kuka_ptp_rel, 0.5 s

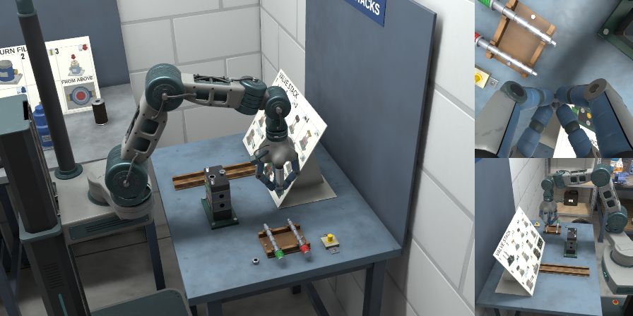R joints 77 -64 21 91 1 67 -86, 499 -250 135, 1 -1 -100, 28 96 0, 12, tips 0 -13 156, 17 0 157, 0 17 157, -15 0 157. Torso joints 590. Base. Camera 3 -1466 1080, 25 80 -54, 94 -33 -5

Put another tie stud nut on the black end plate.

PTP_REL {A1 6.68, A2 -12.23, A3 -18.22, A4 13.70, A5 -0.72, A6 4.46, A7 -25.92}
GRIP(0.0)
SET_index({index_x 0.1, index_y 1.0, index_z 0.2})
SET_middle({middle_x 0.0, middle_y -0.9, middle_z 0.0})
SET_ring({ring_x -0.3, ring_y 1.0, ring_z 0.8})
